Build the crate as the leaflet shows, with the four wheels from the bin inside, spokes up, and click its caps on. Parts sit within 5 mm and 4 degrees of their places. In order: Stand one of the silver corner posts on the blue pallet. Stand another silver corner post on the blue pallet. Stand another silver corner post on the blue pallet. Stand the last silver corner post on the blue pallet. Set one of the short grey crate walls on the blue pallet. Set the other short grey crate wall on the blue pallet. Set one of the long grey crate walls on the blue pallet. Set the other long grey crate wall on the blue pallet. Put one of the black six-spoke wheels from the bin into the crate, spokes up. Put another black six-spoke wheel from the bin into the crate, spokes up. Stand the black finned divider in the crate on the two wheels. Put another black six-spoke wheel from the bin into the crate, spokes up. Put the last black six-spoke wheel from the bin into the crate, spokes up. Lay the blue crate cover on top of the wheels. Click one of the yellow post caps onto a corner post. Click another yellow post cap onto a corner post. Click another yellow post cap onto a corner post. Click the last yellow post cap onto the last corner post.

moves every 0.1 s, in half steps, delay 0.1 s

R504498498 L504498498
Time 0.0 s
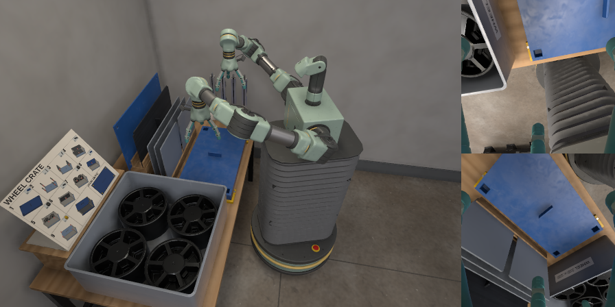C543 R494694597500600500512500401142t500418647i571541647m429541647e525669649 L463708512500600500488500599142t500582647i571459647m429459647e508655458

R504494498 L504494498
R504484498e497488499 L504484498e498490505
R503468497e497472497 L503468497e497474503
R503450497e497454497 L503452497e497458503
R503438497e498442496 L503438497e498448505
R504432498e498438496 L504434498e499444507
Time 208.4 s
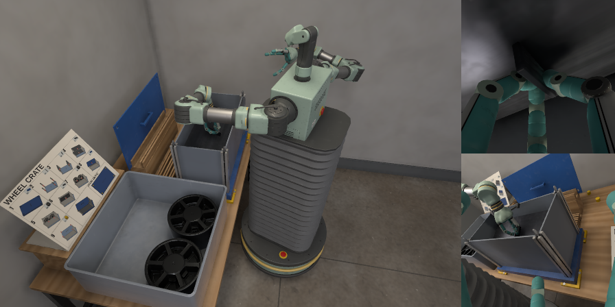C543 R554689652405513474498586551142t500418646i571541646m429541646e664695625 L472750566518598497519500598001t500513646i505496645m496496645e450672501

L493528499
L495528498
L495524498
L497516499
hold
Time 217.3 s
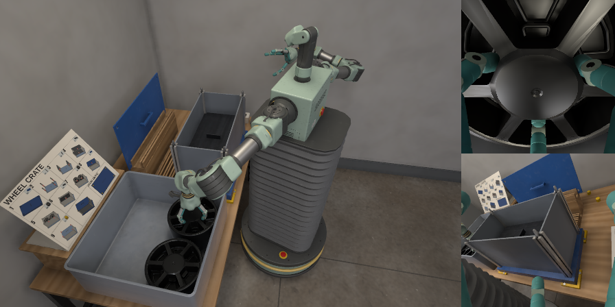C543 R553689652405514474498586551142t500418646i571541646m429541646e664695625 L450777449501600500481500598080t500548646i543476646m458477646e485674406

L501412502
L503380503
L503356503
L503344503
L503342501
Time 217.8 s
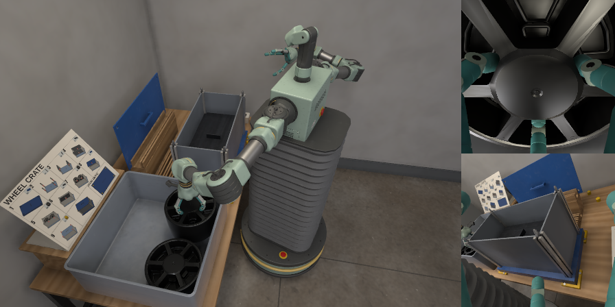C543 R553688652405514474498586551142t500418646i571541646m429541646e664695625 L450754449500600501481499598080t500548646i543475646m458477646e494672400

L503342501
L503342501
L504342500
L503342503
L504342505i457524483m542522483
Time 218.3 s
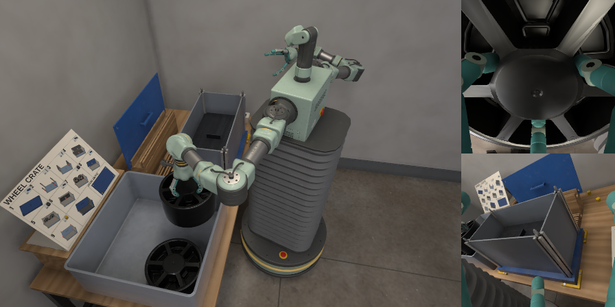C543 R553688652405514474498586551142t500418646i571541646m429541646e664695625 L450724449500600501481499598080t500548646i543475646m458477646e498670398

L505344515
L507348530
L513358553500498500500
L515370579
L520392603500496500500e408460569
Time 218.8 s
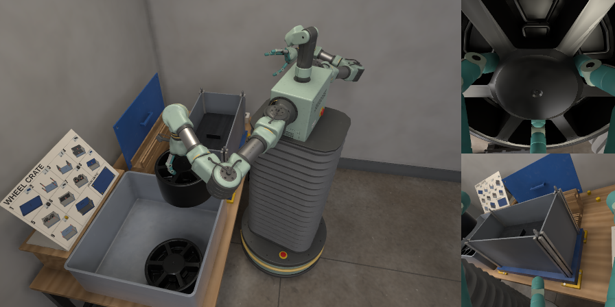C543 R553688652405514474498586551142t500418646i571541646m429541646e664695625 L451695456500600501481499598080t500547646i543475647m458476646e488665403

L522416624e406448579
L525444635498496501500e409446586
L528464641e412448596
L529480643500496500500e414464602
L529488645502496499500e413478615
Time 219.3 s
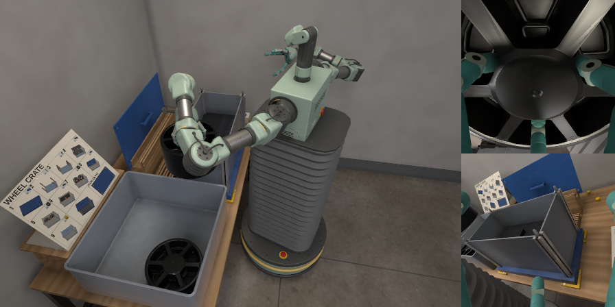C543 R553689652405514474498586551142t500418646i571541646m429541646e664695625 L456685483499600499478500598080t500547646i543475647m458476646e470656421

L528492645502496499500e416488625
L528492645502496499500e422492634
L528492645502496499500e430494643
L529490645502496499500e441494647
L529492643500496500500e454486648
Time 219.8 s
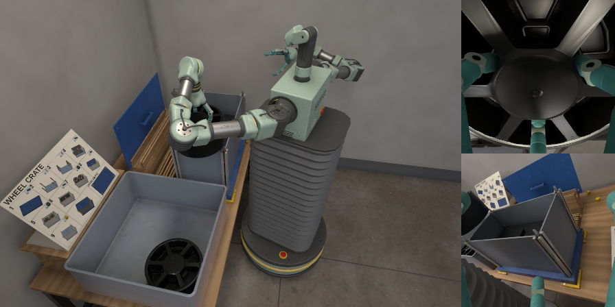C543 R553689652405514474498586551142t500418646i571541646m429541646e664695625 L461686513500600500475500597080t500547646i543475647m458476646e454654449

L529490643500496500500e467482646
L528490641501496502500e478484646
L528490641503496501500e488486645
L526490642503496501500i457524482m542521483e497486641
L526492642e507488644
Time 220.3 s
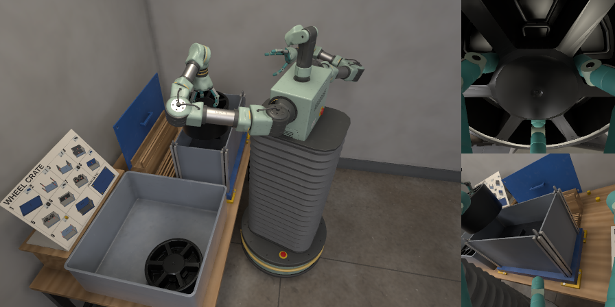C543 R554689652405513474498586551142t500418646i571541646m429541646e664695625 L466686543500600500472500596080t500547646i543475647m459476646e449652480

L526490642500496500500e516488639
L528490641e526490642
L527490639501496502500e535488633
L527490639503496501500e544488634
L526490637503496501500e553484623
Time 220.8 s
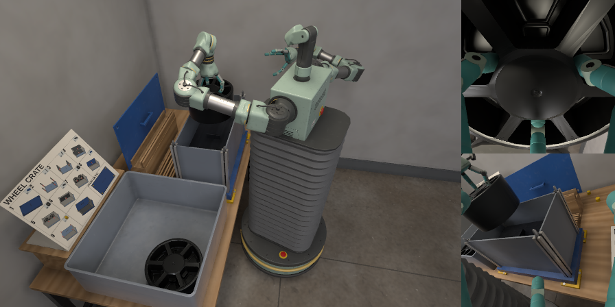C543 R554689653405513474498586551142t500418646i571541646m429541646e664695625 L470686571500600499470501595080t500547646i543475646m459476646e453650504

L525490634503496501500e561482622
L521492616e560486605
L518498589e551496585
L511498554501498502500e536498552
L506496524e521496528
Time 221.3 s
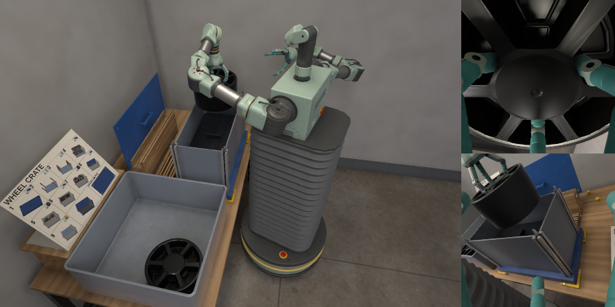C543 R554689653405513474498586551142t500418646i571541646m429541646e664695625 L475687596500600500468500595080t500547646i543475646m459476646e464648527

Le509496511
hold
hold
hold
hold
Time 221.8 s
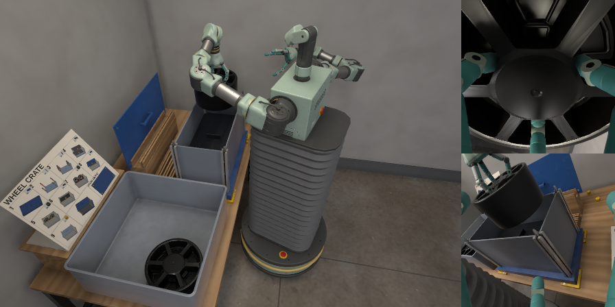C543 R554689652405513474498586551142t500418646i571541646m429541646e664695625 L475687598500600500468500595080t500547646i543475646m459476646e466648531

hold
hold
L503488492
Lt500468491i456523482
hold
hold
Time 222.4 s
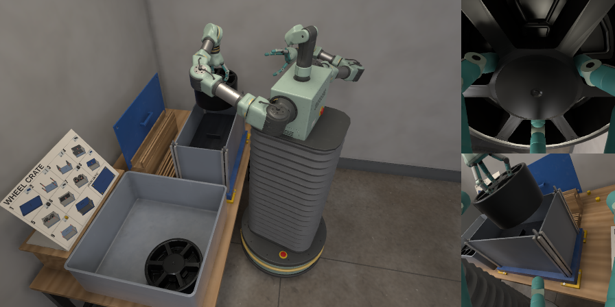C543 R554689652405513474498586551142t500418646i571541646m429541646e664695625 L475687598500600500468500595080t500547646i543475646m459476646e466648530

hold
L500500496
L500512496502500499500
L500522496
L500528496
L500530496500502500500
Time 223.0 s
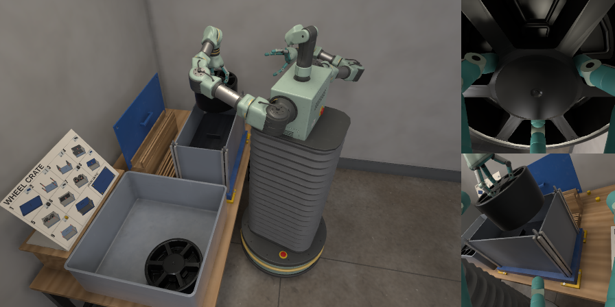C543 R554689652405513474498586551142t500418646i571541646m429541646e664695625 L475692598500600501468499595080t500547646i543475646m458476646e464652530

L502532495
L503534497m543520483
L503534497
L503542497
L503550497
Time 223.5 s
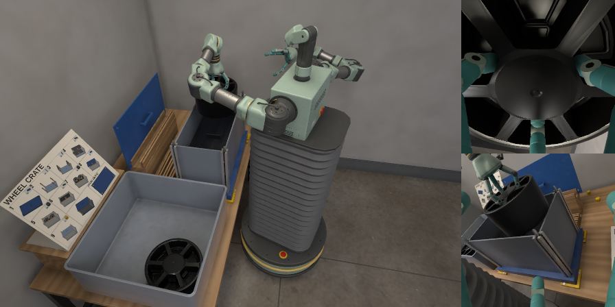C543 R554689652405513474498586551142t500418646i571541646m429541646e664695625 L475701598500600500468500595080t500547646i543475646m459476646e463659530

L502562499
L502570499
L503576501
L504574498
L504564498
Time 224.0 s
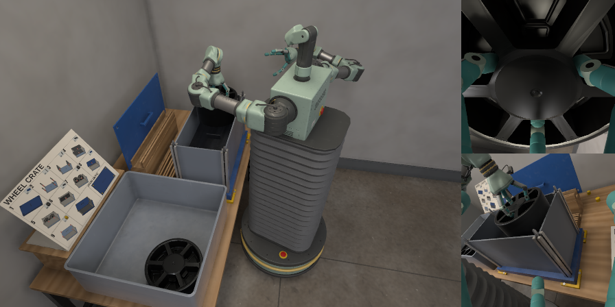C543 R554689652405513474498586551142t500418646i571541646m429541646e664695625 L475716598500600500468500595080t500547646i543475646m459476646e462668530

L503552497
L503540497
L503530497
L502522495
L502516495
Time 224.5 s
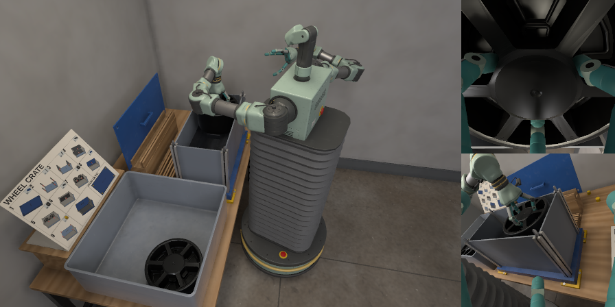C543 R554689652405513474498586551142t500418646i571541646m429541646e664695625 L475728599500600500468500595080t500547646i543475646m459476646e462677529

L501514493
L502512495
L502504495
hold
hold
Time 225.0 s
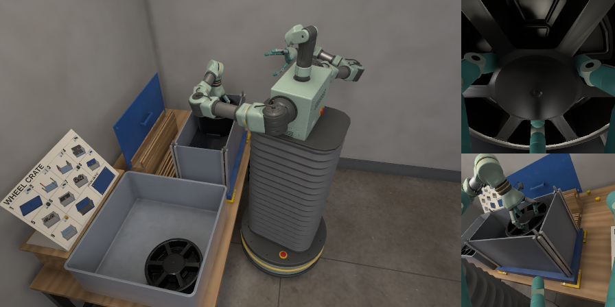C543 R554689652405513474498586551142t500418646i571541646m429541646e664695625 L475732598500600500468500595080t500547646i543475646m459476646e463680528

L501500497t500476495i466518490m534516490
Lt500492499i488506499m512506499
L501498497t500501500i501500500m499500500
L500492496t500502500i501499500m498499500e503506503
L500470496t500503500i502499500m498499500
L500442496t500503500i503498500m497498500
L499406494t500509500i507496500m493496500
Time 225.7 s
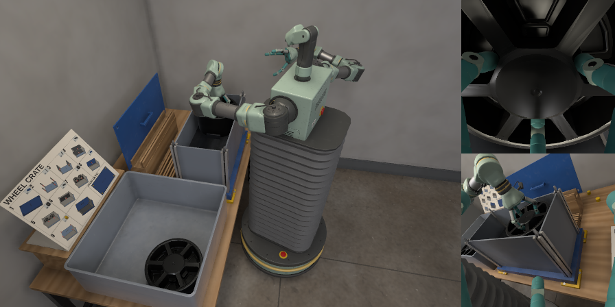C543 R554689652405513474498586551142t500418646i571541646m429541646e664695625 L475730598500600500468500595087t500550646i546473647m456474646e463679529

L497384484i505497500m494497500
L486388454500502500500t500505500i502499500m496498500
L471408421
L457444390499504498500
L450472373499504498500e449492387
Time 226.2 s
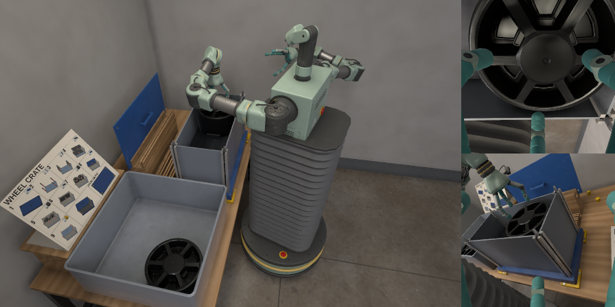C543 R554689653404513473498586551142t500418646i571541646m429541646e664695625 L472710591500600501469499595100t500558646i551470647m450471647e457665520

L449492365499506498500e453506381
Re497502503 L450498363500506500500e461510373
L450500364500506500500e468506370
L450502364498506501500e477502370
L450500364497506499500e485502369
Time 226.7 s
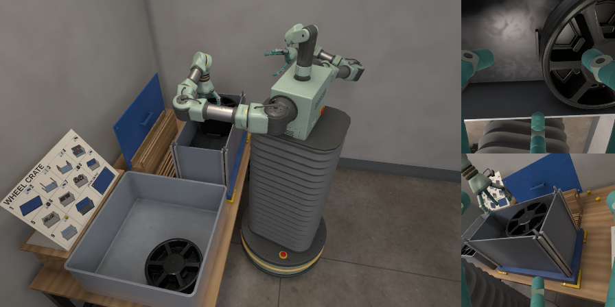C543 R554689652404513474498586551142t500418646i571541646m429541646e664695625 L461709563500600501473499596100t500558646i551470647m450471647e448666492

L448498363
L448500363499506498500
L448502363500506500500
L448502363500506500500
L448500363500506500500
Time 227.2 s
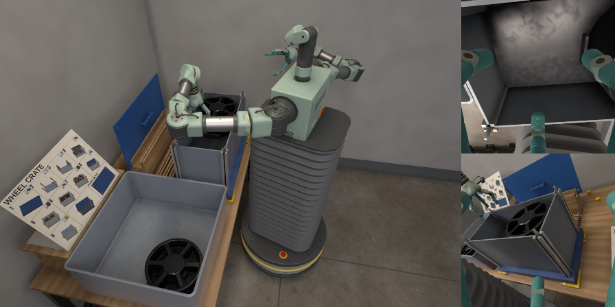C543 R554689652405513474498586551142t500418646i571541646m429541646e664695625 L450709535501600501477500597100t500558646i551470647m450471647e449666464

L448500363
L448500363500506500500
L449500365
L450502364498506501500
L450502364498506501500
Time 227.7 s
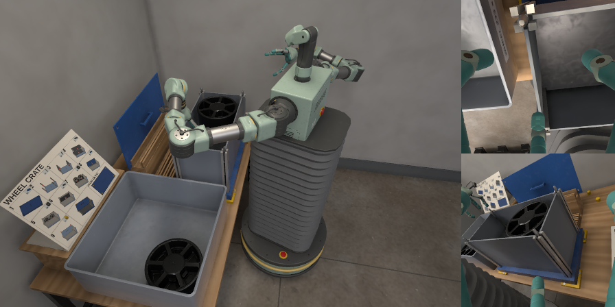C543 R554689652405513474498586551142t500418646i571541646m429541646e664695625 L440710510501600501481499598100t500558646i551470647m450471647e455665443

L452504364498506501500
L458506361500506500500
L464510361500506500500
L474514358500506500500
L480518358498508501500
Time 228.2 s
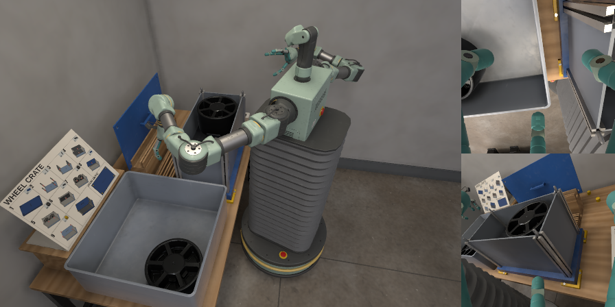C543 R554689652405513474498586551142t500418646i571541646m429541646e664695625 L430711479501600501485499599100t500558646i551470647m450471647e470665420

L489524358498508501500
L496528359499508503500
L507532359500508500500
L514536360500508500500
L519538362500510500500
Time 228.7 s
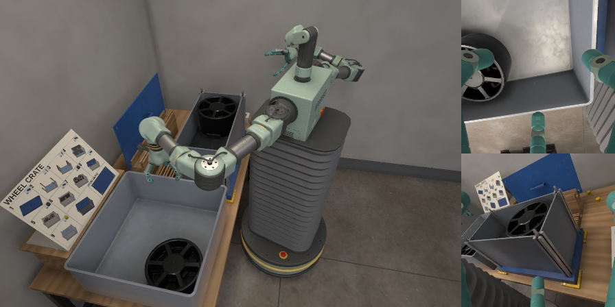C543 R554689652405513474498586551142t500418646i571541646m429541646e664695625 L428717450501600501491499600100t500558646i551470647m450471647e485667406

L525540364498510501500
L526540366498508501500
L527540365498508501500
L527542365500508500500
L527542365500510500500
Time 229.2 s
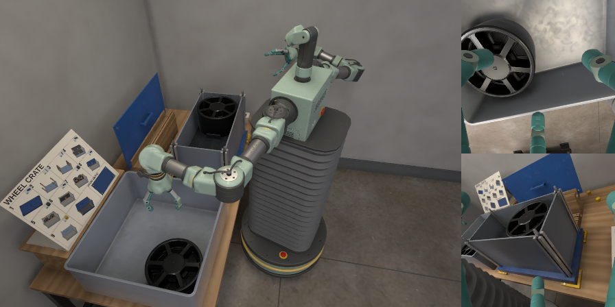C543 R554689652405513474498586551142t500418646i571541646m429541646e664695625 L433726422501600500498500600100t500558646i551470647m450471647e499668397

L526548368501510502500
Re500500500 L524556373499508503500e539508485
L523576389498506501500e525516493
L518594409498506501500
L513612437
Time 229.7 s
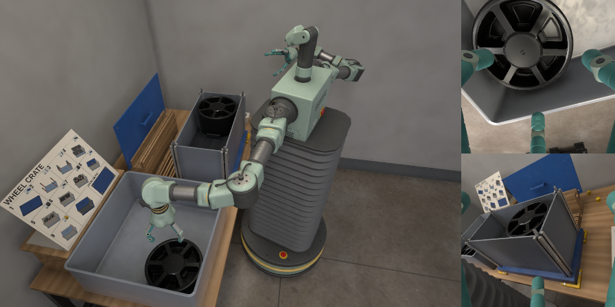C543 R554689652405513474498586551142t500418646i571541646m429541646e664695625 L437739396501600501504499600100t500558646i551470647m450471647e506670394

L510616463
L506602484
L504578494
L504544498
L502518499
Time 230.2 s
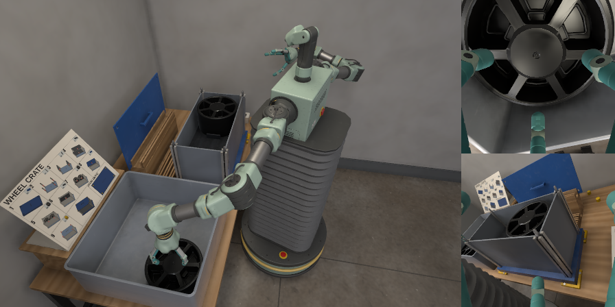C543 R553689652405514474498586551142t500418646i571541646m429541646e664695625 L438760389501600500505500600100t500558646i551470647m450471647e502672396

hold
hold
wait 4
L502498504
hold
hold
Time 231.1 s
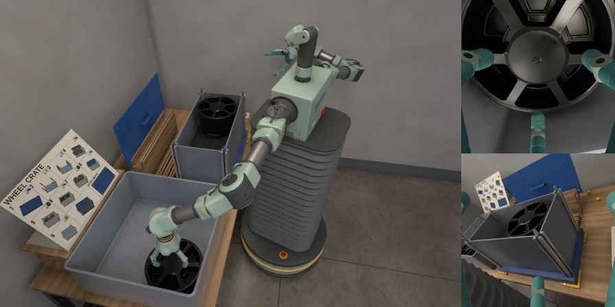C543 R554689652405514474498586551142t500418646i571541646m429541646e664695625 L438762389500600500505500600100t500558646i551470647m450471647e501672396

L501498502
hold
hold
hold
L502518499
L500538500
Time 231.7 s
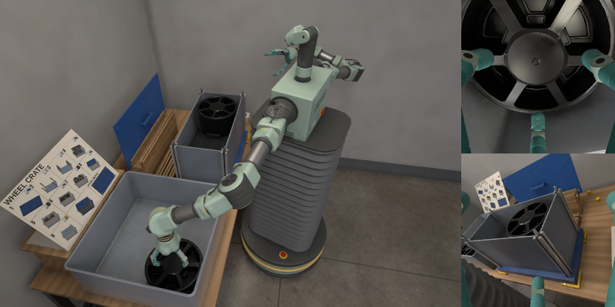C543 R554689652405513474498586551142t500418646i571541646m429541646e664695625 L438762390500600500505500600100t500558646i551470647m450471647e501672396

L498562501500502500500
L496572500
L497568499
L497554497
L501532497
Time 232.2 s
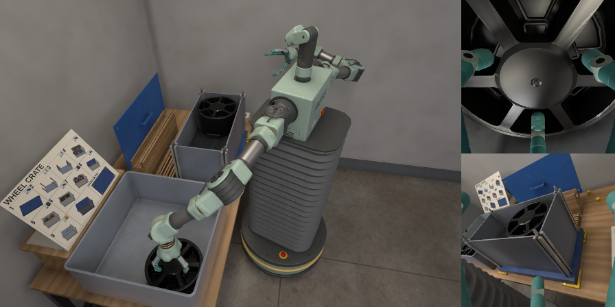C543 R553689652405514474498586551142t500418646i571541646m429541646e664695625 L437776390501600500506500600100t500558646i551470647m450471647e491674402

L502514499
hold
hold
hold
L500498500
hold
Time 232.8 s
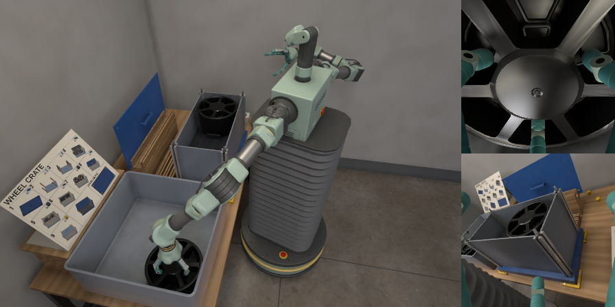C543 R554689652405513474498586551142t500418646i571541646m429541646e664695625 L438778390500600500506500600100t500558646i551470647m450471647e490674403

hold
hold
Lt500493500i496503500m504503500
hold
Li496502500m504503500
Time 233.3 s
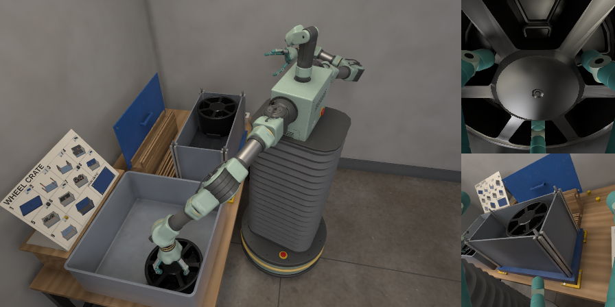C543 R554689652405513474498586551142t500418646i571541646m429541646e664695625 L437778390500600500506500600093t500553646i548472647m452473647e489674403

Lt500499500i496502500m505502500
Li496502500m505502500
Lt500497500i496503500m505502500
Lt500495500i496503500m500501500
Li500500499m499500500
Lt500494500i491505499m509505499
Lt500481497i475514494m527515494
Lt500469492i461523486m540523485
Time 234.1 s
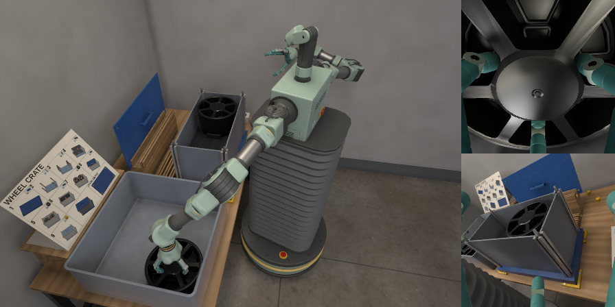C543 R554689652405514474498586551142t500418646i571541646m429541646e664695625 L437778390500600500506500600083t500549646i544475646m457475646e489674403

Lt500466490i457524483m543524482
L503488501t500466490
L502474499
L502458499
L500444500
L502426504e541484475
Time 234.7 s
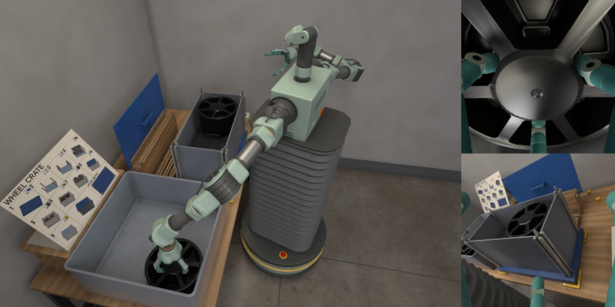C543 R553688651405514474498586552142t500418646i571541646m429541646e664695625 L437776389501600500506500600080t500547646i543476646m458476646e493673401

L503398503e551480471
L502376504501500502500e557476470
L503358501
L501352508m543522482
L498348521500502500500
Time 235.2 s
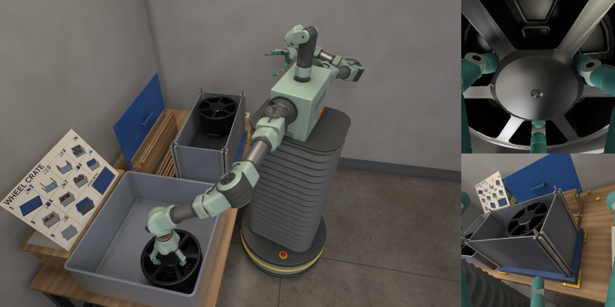C543 R553688652405514474498586551142t500418646i571541646m429541646e664695625 L437755390500600500506500600080t500547646i543475646m458476646e504669395

L495354542500504500500
L492364565500508500500
L489378588500510500500
L486392605500512500500
L484404617500514500500e469498514
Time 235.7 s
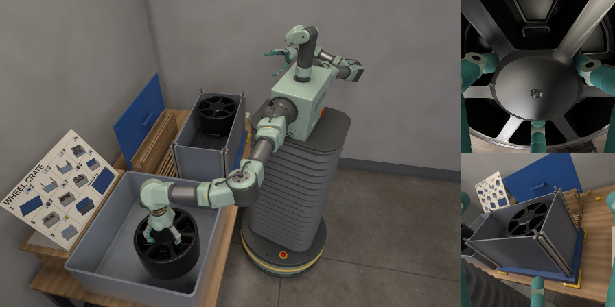C543 R553688652405514474498586551142t500418646i571541646m429541646e664695625 L436729400500600500510500599080t500547646i543475646m458476646e505665395

L484412621500514500500e458504519
L484414621500514500500e447510524
L484414621500514500500
L484414621500514500500i456523482m544521482
L484414621501514502500
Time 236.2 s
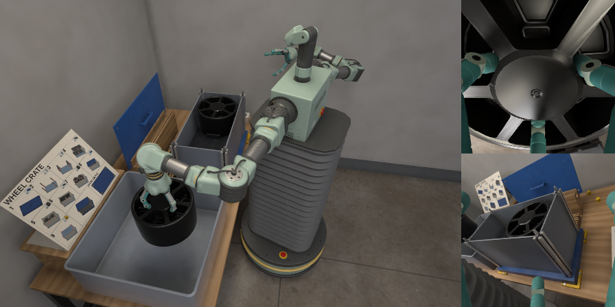C543 R553688652405514474498586551142t500418646i571541646m429541646e664695625 L431713425500600500520500598080t500547646i543475646m458476646e494666400

L485414623501514502500
L487414622501514502500
L490416625502516499500
Re499498503 L495422627502516499500e423476567
L505428629500516500500e432460568
